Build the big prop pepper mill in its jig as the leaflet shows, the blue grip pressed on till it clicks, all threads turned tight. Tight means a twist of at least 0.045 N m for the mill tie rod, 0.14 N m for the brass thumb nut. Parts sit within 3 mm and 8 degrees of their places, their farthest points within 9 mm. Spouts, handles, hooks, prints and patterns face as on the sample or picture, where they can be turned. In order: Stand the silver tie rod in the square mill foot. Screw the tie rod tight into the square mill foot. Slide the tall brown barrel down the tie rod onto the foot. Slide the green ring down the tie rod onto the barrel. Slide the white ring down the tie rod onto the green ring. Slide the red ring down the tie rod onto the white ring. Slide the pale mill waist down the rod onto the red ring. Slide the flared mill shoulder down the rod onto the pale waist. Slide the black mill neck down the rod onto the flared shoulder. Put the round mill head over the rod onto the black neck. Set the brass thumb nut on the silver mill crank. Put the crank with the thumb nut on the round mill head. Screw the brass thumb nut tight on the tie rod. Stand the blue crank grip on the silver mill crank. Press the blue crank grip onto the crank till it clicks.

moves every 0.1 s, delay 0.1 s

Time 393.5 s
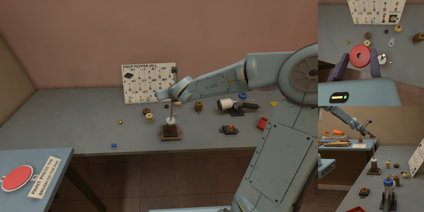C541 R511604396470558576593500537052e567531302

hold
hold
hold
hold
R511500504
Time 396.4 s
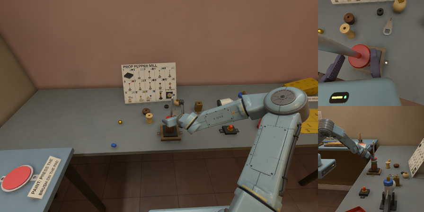C541 R523652400470557576593500537066e598575334

R499499500
hold
hold
hold
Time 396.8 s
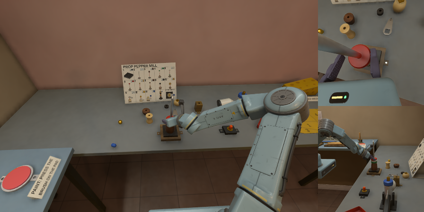C541 R523652400470557576593500537066e598575334

R505499489
R510499479
R511498473
R508498474
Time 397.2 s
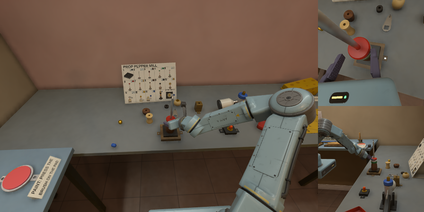C541 R526652393470557576593500537066e602574331

R498495477499502500500
R485492481499505500500
R471492487499508501500
R464494494499511501500
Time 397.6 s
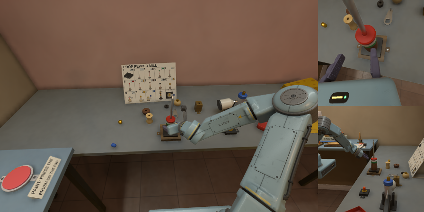C541 R520649384474558577595501531066e596569332

R460499505499512500500
R458504515499513500500
R461509525499514500500
R465514531500514500500e449519528
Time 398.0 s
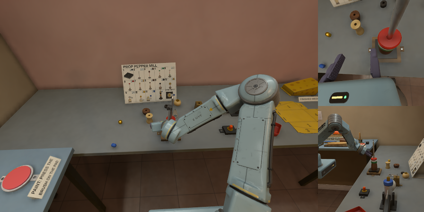C541 R503651390489560579599502512066e571569344

R471518536501513500500e456526525
R477520539501513499500e459528522
R482520540502513499500e463529519
R486520539502512499500e468530516
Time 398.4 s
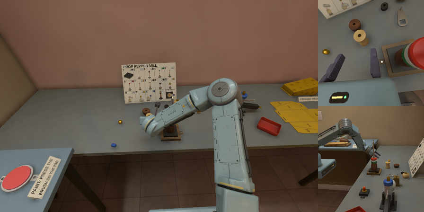C541 R492660406506559581600501492066e553581354

R493517529502508499500
R497511518
R501505509
hold
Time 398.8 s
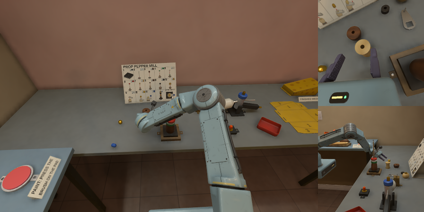C541 R490665415513557581599500484066e547588357

hold
R500500500
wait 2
R501506505
R502512510
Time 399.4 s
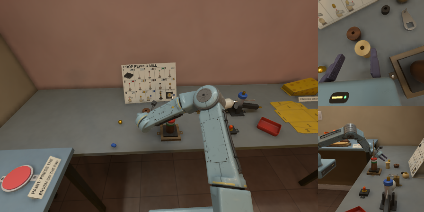C541 R490665415513557581599500485066e548589358

R502516513
R502516514
R501514512
R499510509500500500460
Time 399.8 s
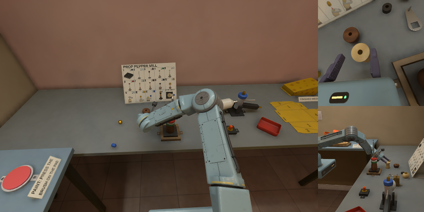C541 R491672421513557581599500484066e547595359

R498506505500500500460
R498502502500500500460
R499500500500500500460
R499500500500500500460
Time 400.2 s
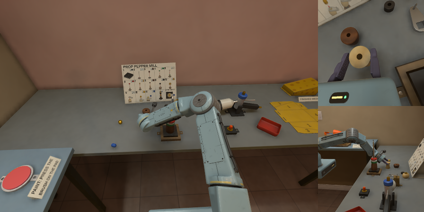C541 R490674422513557581599500484045e546597360

R500500500500500500490
R500500500500500500490
R500500500500500500490
hold
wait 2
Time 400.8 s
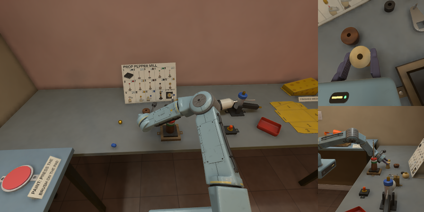C541 R490674423513557581599500484044e546597360

R501487499e506493498
R502472498500499500500
R505460495500498501500
R506455491500497500500
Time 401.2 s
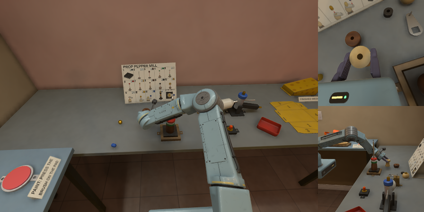C541 R491664421511557581599500486044e549589358

R508452489500497500500e517460483
R510452488500497500500e519463482
R511453487500497500500e519463479
R511453486500497500500e518463476
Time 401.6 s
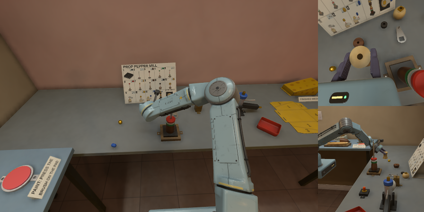C541 R495643416507557582600500491044e557572350

R511453486500497500500e518464474
R512453487500497500500e517465472
R513453486500497500500e517466470
R513454485499497500500e517468468
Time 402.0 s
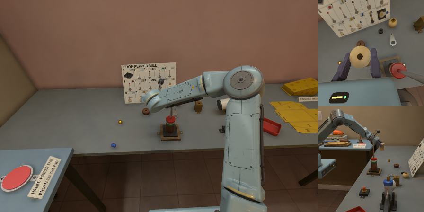C541 R500622410503557582600500496044e565557337

R514454485499497500500e517470466
R514455485500497500500e516472465
R516458486500497500500e516475465
R517463487500497500500e515479467
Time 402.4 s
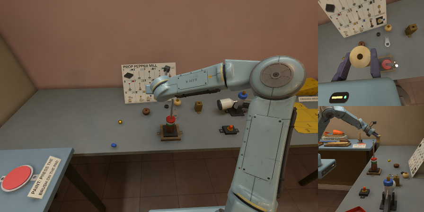C541 R507603404499557582600500501044e572544322

R515475491e513486476
R511488495500499500500
R506496498
hold
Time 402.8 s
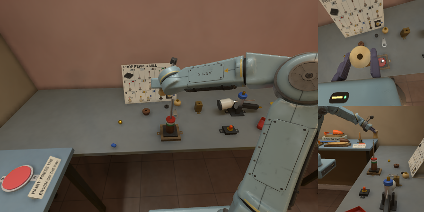C541 R512596401497557582600500503044e576541315

hold
hold
hold
hold
R512500498
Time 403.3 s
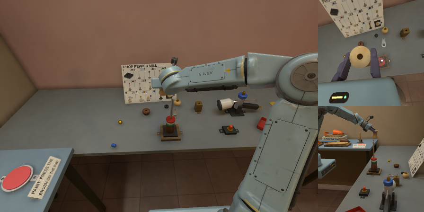C541 R512596401498557582600500503044e576541315

R524501496e517500488
R528502495e520501487
R522505496e517502490
R512508497e510503497
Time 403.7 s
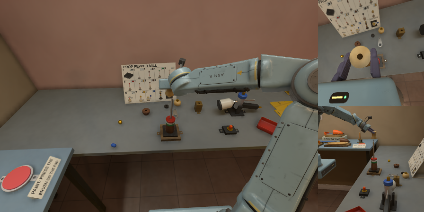C541 R522596399497557582600500503044e584541310

R505511499e504504503
R501512500e501505506
R499513500e501505507
R500516500e502507510
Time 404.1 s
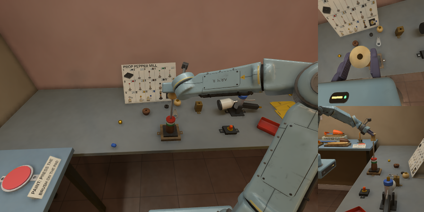C541 R523601399498557582600500503044e585542312

R500522500e503509513
R500532500e504516519
R500542500e505523525
R500548500e505528529
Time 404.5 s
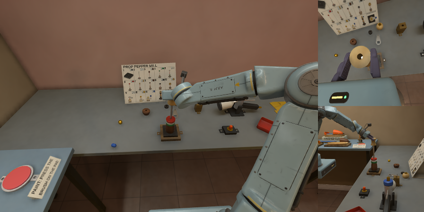C541 R523615399498557582600500503044e587549320

R500547500e505530530
R500545500e504531529
R499541500e503530525
R499531500e502523518
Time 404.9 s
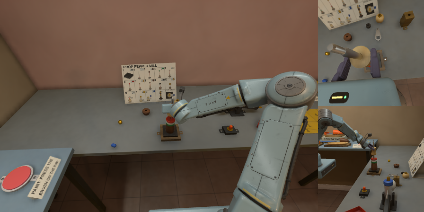C541 R523635399498557582600500503044e588562332

R500519500499500500514e502514510
R499508500
R500503500500500500500
hold
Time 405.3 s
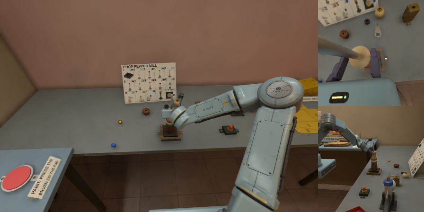C541 R523640399498557582600500503058e589566335

hold
R499499500
hold
hold
hold
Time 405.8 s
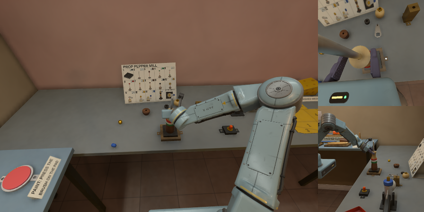C541 R523640399498557582600500503058e589566335

R502500488
R503500475500500500513
R500500469e499490493
R495501470e493491497
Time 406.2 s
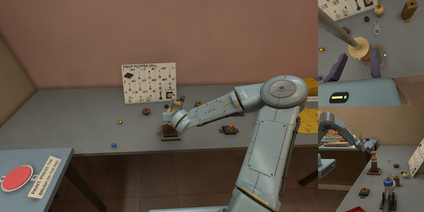C541 R523639390497557582600500503067e589563333

R485504476499504499500e477492507
R476507484499508499500
R466513497499511499500
R463516509499512500500
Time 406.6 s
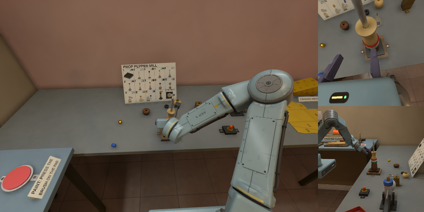C541 R514643383506558581600499493071e573561339

R462520520499513500500e443519528
R463521529499514499500e447527527
R466522534500514499500e452530524
R468523538500514500500e454533521
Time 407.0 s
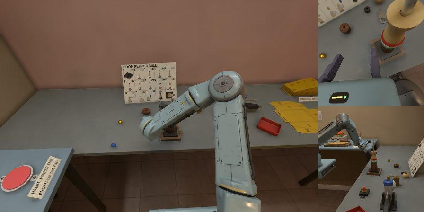C541 R498652395523559577596498473071e550571350

R472522540501514500500e458534517
R475521541501514500500e460536514
R476520542501514500500e462539512
R478520542502513501500e463541509
